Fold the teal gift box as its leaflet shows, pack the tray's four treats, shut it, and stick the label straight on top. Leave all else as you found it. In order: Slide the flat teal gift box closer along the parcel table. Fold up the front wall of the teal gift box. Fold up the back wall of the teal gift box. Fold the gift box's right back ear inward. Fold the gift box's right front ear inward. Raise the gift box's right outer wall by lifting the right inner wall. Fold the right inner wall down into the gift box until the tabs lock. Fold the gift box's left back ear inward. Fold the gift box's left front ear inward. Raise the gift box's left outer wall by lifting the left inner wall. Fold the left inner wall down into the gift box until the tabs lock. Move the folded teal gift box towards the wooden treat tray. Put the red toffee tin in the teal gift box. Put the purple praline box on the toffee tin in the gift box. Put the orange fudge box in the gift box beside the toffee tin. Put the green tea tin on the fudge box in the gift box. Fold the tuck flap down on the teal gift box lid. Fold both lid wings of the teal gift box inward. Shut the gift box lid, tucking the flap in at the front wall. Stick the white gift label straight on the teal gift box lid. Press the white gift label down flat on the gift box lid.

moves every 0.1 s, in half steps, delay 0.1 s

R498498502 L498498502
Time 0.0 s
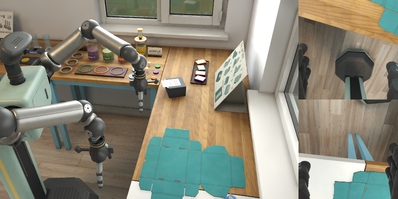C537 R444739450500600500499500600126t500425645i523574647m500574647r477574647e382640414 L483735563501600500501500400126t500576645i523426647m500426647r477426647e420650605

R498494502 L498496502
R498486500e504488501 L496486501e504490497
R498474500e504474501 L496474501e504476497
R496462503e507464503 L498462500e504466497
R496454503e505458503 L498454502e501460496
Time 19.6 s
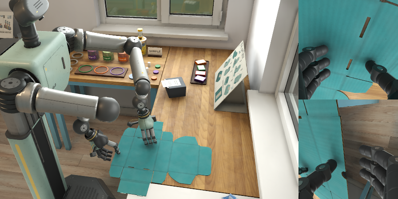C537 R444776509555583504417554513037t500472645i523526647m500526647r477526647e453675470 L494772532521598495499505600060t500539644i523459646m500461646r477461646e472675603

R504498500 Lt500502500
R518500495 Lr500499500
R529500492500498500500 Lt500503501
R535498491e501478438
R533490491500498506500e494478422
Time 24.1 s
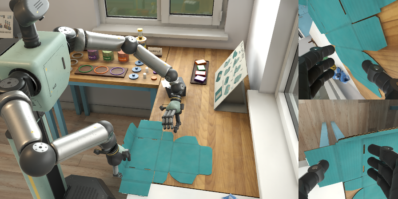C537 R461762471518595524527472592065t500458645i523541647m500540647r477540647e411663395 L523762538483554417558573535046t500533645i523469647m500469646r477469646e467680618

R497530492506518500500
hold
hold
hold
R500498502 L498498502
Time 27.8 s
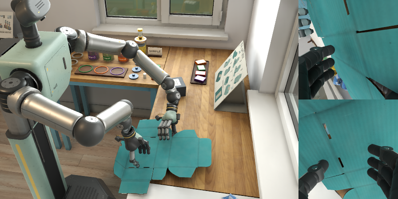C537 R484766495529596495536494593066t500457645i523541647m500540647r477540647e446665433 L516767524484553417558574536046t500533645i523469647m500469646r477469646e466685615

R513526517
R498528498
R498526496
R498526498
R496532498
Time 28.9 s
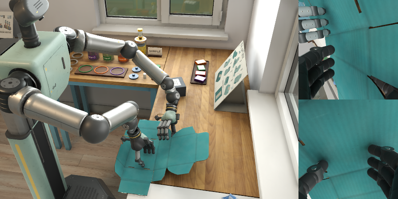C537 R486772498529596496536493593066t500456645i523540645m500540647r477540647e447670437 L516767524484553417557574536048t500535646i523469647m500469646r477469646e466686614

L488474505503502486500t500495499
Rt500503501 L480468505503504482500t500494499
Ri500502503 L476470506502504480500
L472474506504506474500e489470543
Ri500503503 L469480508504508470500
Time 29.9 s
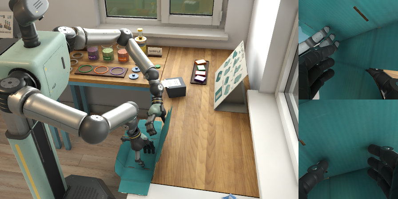C537 R486772498529596497536492593066t500457645i523541646m500540647r477540647e447670436 L503759527503561421589535530046t500533645i523469647m500469646r477469646e459676634

L475514508505510458500
Ri500504503 L481528507506512451500
Rt500504501 L486538507508512449500t500496499e490514507
L490532505506508467500
L494516502503504488500
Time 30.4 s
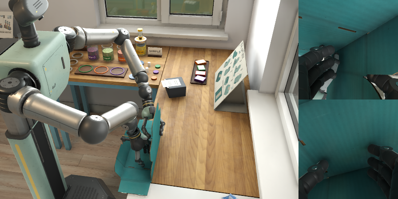C537 R486772498529596497536492593066t500457645i523541647m500540647r477540647e447670436 L499765529521559422597493521045t500532645i523469647m500469646r477469646e454678640

Rt500504500
Ri500505502
L496508500t500498499
Ri500505501 L500512500
L502518500t500498500
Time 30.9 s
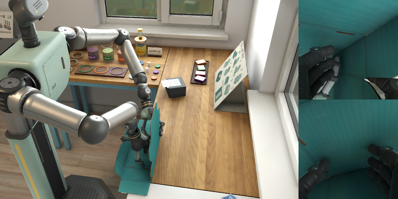C537 R486772497529596497536492593065t500457645i523541647m500540647r477540647e447670436 L499766529522559422598491520045t500532644i523469647m500469646r477469646e454679640

L502524500t500498500
L500528502
L498530502t500498500
L496532500
Ri500504502 L494532502
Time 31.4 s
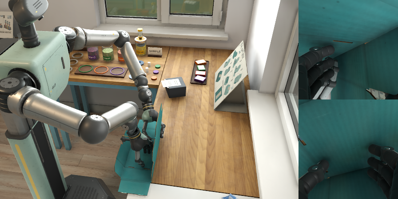C537 R486772497529596496536493593065t500458645i523541646m500540647r477540647e447670436 L500769529522558422598491520046t500532645i523469645m500469646r477469646e455681638

L496532502t500498500
hold
Li500499502
R496526500t500503500
R496506500 Li500499503
R494486494i500501501m500499500r500499500
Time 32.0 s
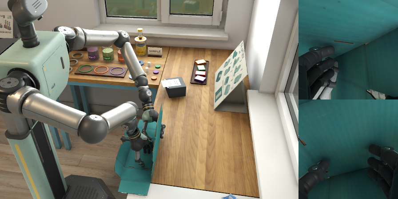C537 R486772497529596496536493593065t500458645i523541646m500540647r477540647e447670436 L500769529521559422598492520046t500533645i523469645m500469646r477469646e455681638

R485478457498488500500t500504500i500495500m500495500r500495500 Li500499503
R473478414500474498500t500507500i500490499m500492500r500492500e453466405 Li500499503
R462484391502468500500t500509500i500489499m500489500r500489500 L492532503t500498501
R461486387502466500500t500511500i500489499m500488500r500488500 Li500500503
R466488392502462500500t500505500i500489500m500495500r500495500
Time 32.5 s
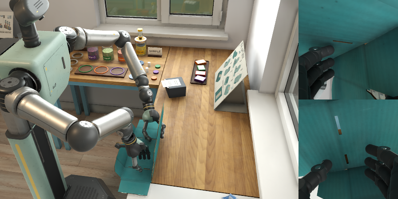C537 R480768479529596502518493598048t500466645i523534647m500532647r477532647e433663413 L500769529520559422598492520047t500533645i523469646m500469646r477469646e455681638

R470490398504454498500t500505500i500495500m500495500r500495500e397476406 Li500499503
R484492425506440494500t500504500i500495500m500497500r500497500
R501494460509424489500t500511497i500496499m500494499r500494499 Lt500497499
R515496481509416487500t500501500i500499500m500499500r500499500 Li500498503
R519496491509416487500t500501500i500499500m500499500r500499500
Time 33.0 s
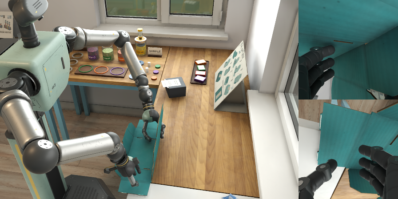C537 R475766461528594520471489595034t500473645i523525646m500525646r477525647e413660397 L500769529520559422598492520047t500533646i523470646m500469646r477469646e455681638

R522496496509416487500t500498501e506492504 Lt500497499
R524496498511414485500e527486514
R534498501511414485500
R542500505511420487500 Li500497502
R549504532507448491500 Li500497503
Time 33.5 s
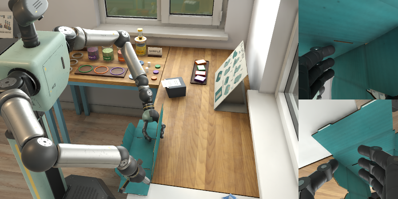C537 R483765460510588547408490538032t500474645i523524646m500524646r477524646e420657401 L500769529520559422598493520046t500533645i523470646m500469646r477469646e455680638

R547510559502478496500 Li500496503
R508508556496498496500 Lt500497500
R465502535492508495500
R442498526490516495500
R442498534488518497500e481494483
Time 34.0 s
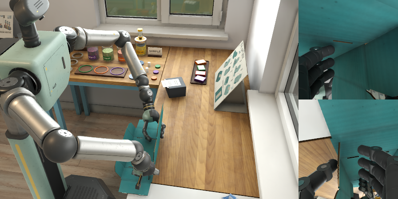C537 R484766471508588547403495525033t500473645i523524646m500524646r477524646e423658404 L500769529520559422598493520045t500532645i523469647m500469646r477469646e455680638

R459498547484520503500e513492509
R474498558485524509500e534496527
R491498565491528509500e541504535 Li500495502
R503500564496528504500e537508535
R514502559500530494500 Li500495502
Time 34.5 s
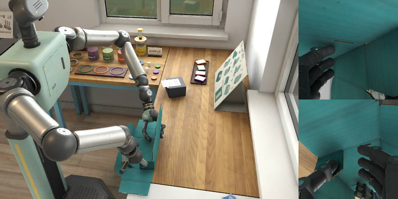C537 R477765485514593534412496547033t500473645i523524646m500524646r477524646e430658410 L500769529520559422598493520045t500532645i523469646m500469646r477469646e455681638

R526504554501532482500t500502499 Lt500499500
R536510547496530470500
R545512539489530465500
R538508525490520473500t500501500 Li500495503
R523506512495510482500
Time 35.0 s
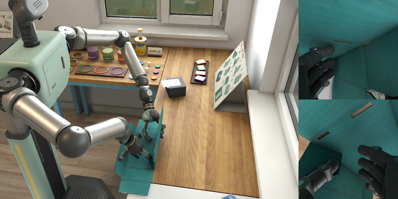C537 R485767497539589524428514568032t500475644i523524646m500524646r477524646e436664417 L500769529520559422598493520046t500533645i523469646m500469646r477469646e455680638

R510502501497504490500
R500500496500500498500
R483496487505492514500t500499501
R462492477510482529500t500498501e479470467
R457488463511474533500
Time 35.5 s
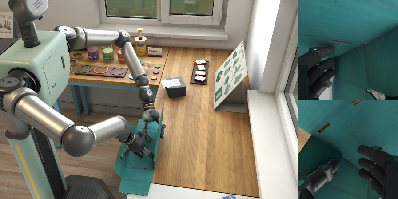C537 R485767498541588524428515568031t500475645i523524646m500524646r477524646e435664416 L500769529520559422598493520046t500533645i523469646m500469646r477469646e455681638

R460488455509468533500
R470492442504466524500t500498500 Lt500498499
R477492436499466514500i500501500m500501500r500501500
R478462444496476506500t500496500i500504500m500504500r500504500 Li500495504
R475428458494488500500t500497500e468444472
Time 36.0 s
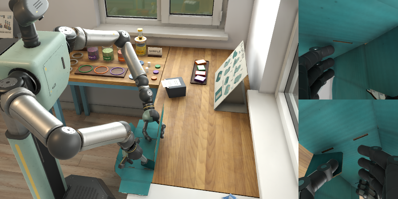C537 R476764484512593534411496545033t500473645i523525646m500524646r477524646e427656407 L500769529520559422598493520046t500533645i523469646m500469646r477469646e455681638

R444440472483488493500 Li500495504
R409480485473482488500i500501500r500501500 Lt500498500
R391506490467478486500
R387514490467478484500 Li500494503
R391522492471480486500e519528511
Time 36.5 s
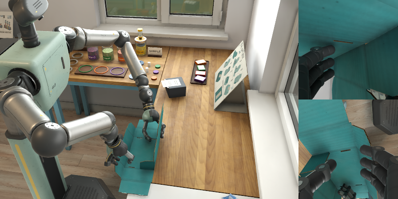C537 R458755478517597519406510532039t500471645i523528646m500528646r477528647e423648403 L500769529520559422598493520047t500533645i523470647m500469646r477469646e455680638

R398536498477484490500e527546518
R430562499486492495500e517578513
R464584501 Li500493503
R486564499
R496526498 Lt500497500
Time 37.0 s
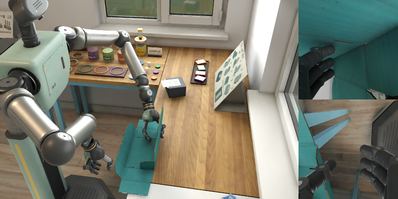C537 R436770477523597504404522518040t500471645i523528646m500528646r477528647e425666406 L500769529520559422598493520046t500533645i523469647m500469646r477469646e455680638

Li500493502
R500500500
hold
hold
R502500498
R502502498 Lt500498500
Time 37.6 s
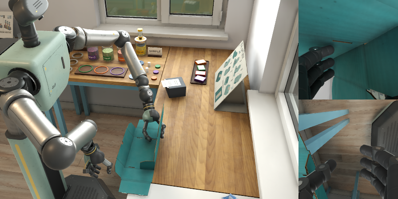C537 R436771477523597504404522518040t500471645i523528646m500528646r477528647e425666406 L500769529520559422598493520046t500532645i523468646m500469646r477469646e455680638

hold
Li500494503
hold
hold
R516502497500498500500
R532502494 Lt500498500
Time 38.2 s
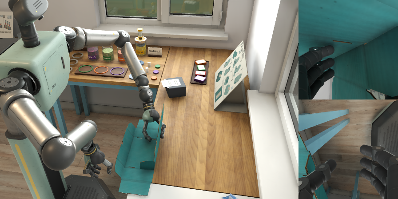C537 R437772476523597505404522518040t500471645i523528646m500528646r477528647e425666406 L500769529520559422598493520046t500533645i523468646m500469646r477469646e455680638

R545488491
R556476492
R556474502 Li500494503
R551480512
R542484523
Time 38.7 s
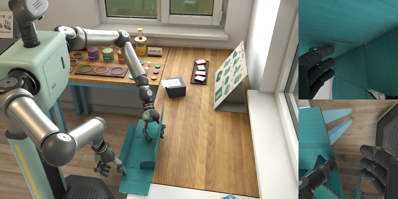C537 R451767476523597505404522518039t500471645i523528646m500528646r477528647e427661407 L500769529520559422598493520046t500533645i523469646m500469646r477469646e455680638

R534488531
R527492540e539494537
R519494543t500502500i500498500m500498500r500498500e539496541
R513498539t500503499i500499500m500499500r500499500e533502536
R507502536t500507498i500497499m500497499r500497499e528504532
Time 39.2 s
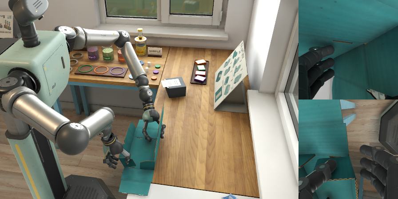C537 R457765485523597505404522518038t500471645i523527646m500527646r477527647e435660415 L500769529520559422598493520046t500533645i523469646m500469646r477469646e455680638

R506502530t500512497i500495499m500494499r500494499e524500530
R506502526i500494499
R504502524t500512497i500493499m500493499r500493499
R502502522t500507498i500496499m500496499r500495499
R501502516t500502500i500497500m500497500 Lt500498499
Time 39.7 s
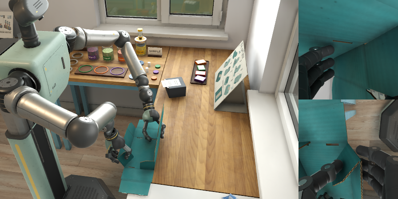C537 R459766493523597504404522517020t500483642i523520645m500521645r477521646e441661423 L500769529520559422598493520046t500533645i523469646m500469646r477469646e455681638

R499504512t500501500i500498500m500497500r500495499
R497504510t500502500i500498500m500497500r500495499 Li500495504
R497504508t500500501m500498500r500497500
R496502506
R496502504t500501500i500499500m500499500 Lt500498500
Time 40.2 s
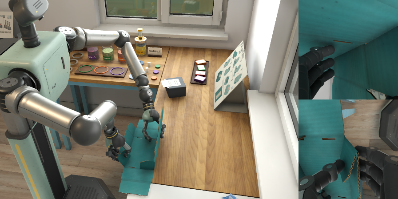C537 R458767496523597504404522517015t500485642i523518645m500518645r477518645e443662427 L500769529520559422598493520046t500533645i523469647m500469646r477469646e455681638

Rt500502500i500498500r500498500
Rm500499500 Li500493503
hold
Rt500502500m500499500r500498500
hold
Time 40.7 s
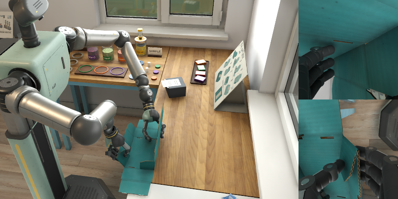C537 R458767497523597505404522517013t500486643i523516645m500517645r477517646e443662428 L500769529520559422598493520046t500533645i523469647m500469646r477469646e455681638

Ri500499500m500498500
R502498494t500502499r500497499 Li500493502
R505496488
R507496483t500501500m500500499r500499500
R505496482t500499500i500501500m500501500r500501500
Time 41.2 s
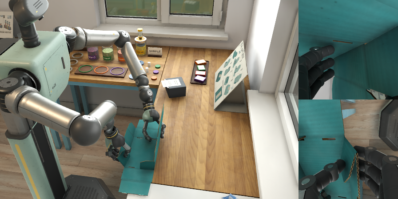C537 R458766496523597505404522517011t500487643i523516645m500516646r477517646e443662426 L500769529520559422598493520046t500533645i523469646m500469646r477469646e455681638

R500496480 Lt500497500
R498496478
R496498474
R494498470t500498500i500502500m500501500r500501500
R494498468t500494500i500505500m500505499r500504499 Lt500498500
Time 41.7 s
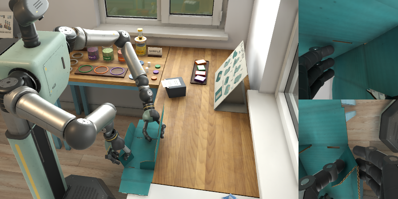C537 R458765490523597504404522517015t500485643i523517645m500518646r477519646e439661421 L500769529520559422598493520046t500532645i523468646m500469646r477469646e455681638

R491498461502502500500t500494501i500503501m500503500r500502500
R479496433506512500500t500493501i500505501m500505500r500504500
R465496408514524499500t500491501i500508501m500507501r500506501e396494400
R463510409526548496500t500488501i500511501m500510501r500510501e365510390
R466526420538572495500e346526403
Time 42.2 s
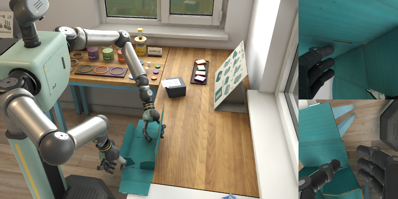C537 R453765473525596509408521532031t500476644i523524646m500525646r477525646e425660405 L501769529520559422598493520046t500533645i523468646m500469646r477469646e455681638

R468532426542582495500i500505500r500505500
R469532432542582495500m500502500
R471532438542582495500 Li500494503
R476532444544584493500
R485530465544582493500
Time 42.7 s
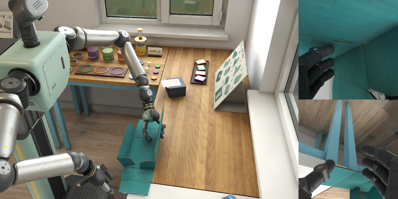C537 R445774454542588521466494594045t500468644i523531646m500531647r477531647e379667385 L500769529520559422598493520046t500533645i523469646m500469646r477469646e455681638

R491526483540576495500
R498516496524548496500 Lt500498500i500494503
R500506500510518497500
hold
hold
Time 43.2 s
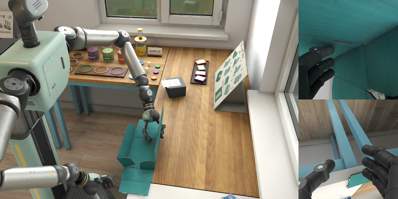C537 R444777452552583520502476597045t500468644i523531646m500531647r477531647e374669385 L500769529520559422598493520046t500533645i523469646m500469646r477469646e455681638

R506526502495500484500
R514552499490500469500e519560513
R514562497489502461500e520586523
R514556495489502461500
R524536496489502467500
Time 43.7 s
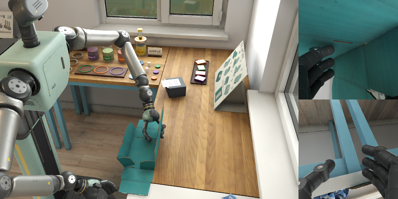C537 R447789451571569514498482598045t500468644i523531646m500531647r477531647e378685390 L500769529520559422598493520046t500533645i523469646m500469646r477469646e455681638

R536512495492504475500
R544504495492504479500
R542500495493504481500
R527480492497502488500
R511454489500498494500 Lt500498499
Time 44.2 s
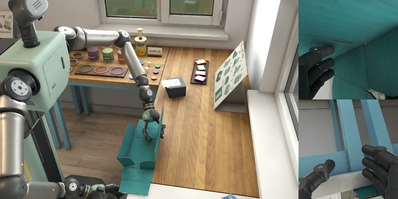C537 R456790450583555508498488599045t500468644i523531646m500531647r477531647e382695394 L500769529520559422598493520046t500533645i523469646m500469646r477469646e455681638

R504438496508488499500
R502436506518476503500
R515438511529462506500
R527444516535456509500t500499500
R527452518531466514500
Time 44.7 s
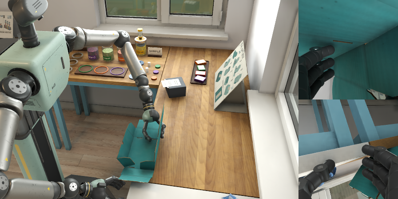C537 R460773452576553538475470592045t500468644i523531646m500531647r477531647e374676387 L500769529520559422598493520046t500533645i523469646m500469646r477469646e455681638

R522462520521478512500r500501500
R520466523517484511500
R520468521515488511500t500499500i500501500m500501500e514482497 Lt500498500
R518470523509494509500
R518470527504500506500r500502500
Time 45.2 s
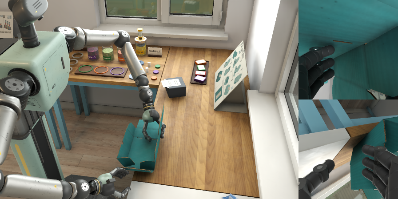C537 R465764457565552555466455582046t500467644i523531646m500531647r477531647e375671386 L500769529520559422598493520046t500533645i523469646m500469646r477469646e455681638

R516472529502502504500 Lt500497500
R514476529506506506500t500498500i500502500m500502500r500504500
R506492520523520516500t500496500i500504500m500504500r500506500
R493508513540536527500m500503500r500506500
R486516507548544530500r500505500 Lt500497500
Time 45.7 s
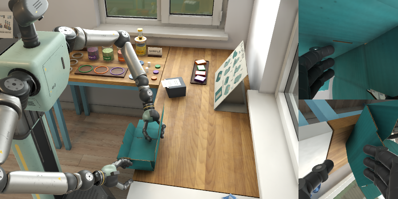C537 R467760464566552555485438577052t500465644i523534646m500534646r477535647e377671386 L500769529520559422598493520046t500533645i523469646m500469646r477469646e455681638

R487516509551546532500m500501500
R485514513553546532500t500495500i500506500m500504500r500503500
R483514515552546530500i500507500r500502500
R481514517550544530500i500507500r500501500
R481512519550544530500t500498500
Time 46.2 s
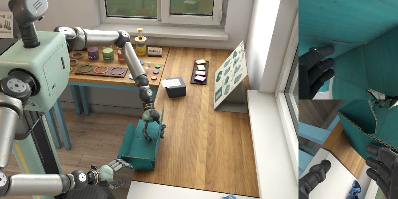C537 R463763466573548549530413540059t500461644i523537646m500538646r477539647e376676387 L500769529520559422598493520046t500533645i523469646m500469646r477469646e455681638

R482508523550544530500t500496500i500508500m500504500r500503500
R482506527551544532500i500509500m500504500r500504500 Li500494504
R482502529551546532500m500504500e511520507
R482500531550546530500m500501500r500501500
R486496533550544530500t500496500i500506500m500504500r500503500
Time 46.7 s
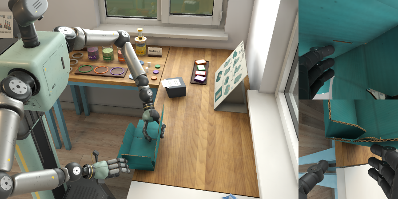C537 R458765473577550540560423480067t500457644i523545646m500542646r477542647e377682388 L500769529520559422598493520046t500533645i523469647m500469646r477469646e455681638

R491490537553544532500t500495500i500506500m500504500r500504500
R493486537550544530500m500504500 Li500493503
R497484534546540529500
R516484523526514526500i500501500
R535482509506488522500i500499500 Lt500498500
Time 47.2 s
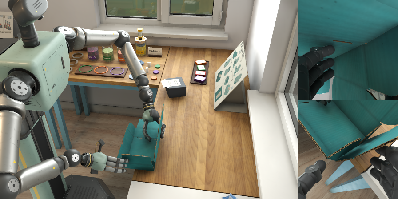C537 R456762482576556534560462429075t500453644i523552646m500546647r477546647e380688391 L500769529520559422598493520046t500533645i523469647m500469646r477469646e455680638

R538484499491478515500i500497501 Li500493502
R532486498487478511500t500500501i500496501e530462494
R528488502484478507500i500495501e534470497
R526490504484480505500
R516494503490488503500i500497500
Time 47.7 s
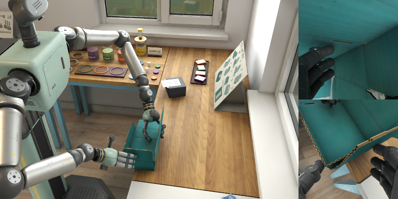C537 R465758483562567541576463446078t500450645i523548647m500546646r477546647e388678389 L500769529520559422598493520046t500533645i523468646m500469646r477469646e455681638

Rt500503500i500500499m500498500r500498500
R502500500t500507500i500499500m500497500r500497500
hold
Rt500507500i500498500m500497500r500497500
Rt500505500
